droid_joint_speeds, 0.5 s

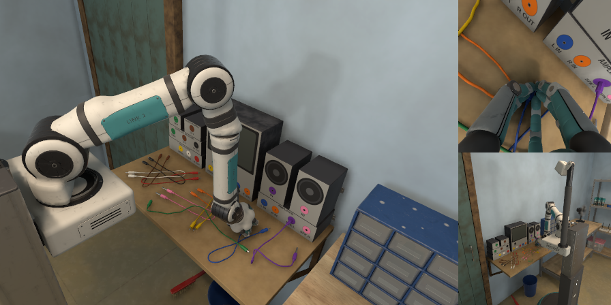R joints 29 61 115 -39 -37 112, 565 -173 23, 64 8 -77, -12 -97 -20, 10, tips 0 -11 147, 11 -3 148, 6 10 148, -7 14 145, -15 -7 146. Torso joints 894. Base. Camera -96 -623 853, 63 55 -55, 69 -72 7

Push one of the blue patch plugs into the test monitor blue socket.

[0.00, -0.03, 0.02, -0.01, 0.00, 0.01, 0.76, 0.000, -0.014, -0.001, 0.014, -0.005, 0.000, 0.009, 0.014, 0.001, -0.012, 0.013, 0.001, -0.017, -0.004, 0.002, 0.000, 0.000, 0.000, 0.000]
